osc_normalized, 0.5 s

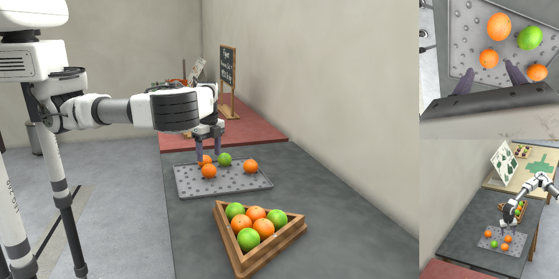R 639 126 896, 0 -1 -100, 83 55 0, 69. Base. Camera 516 -804 1325, 13 92 -37, 99 -14 -2

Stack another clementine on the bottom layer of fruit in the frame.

[-0.003, 0.001, -0.352, 0.000, 0.000, 0.000, -0.26, 0.000, 0.000, 0.000]
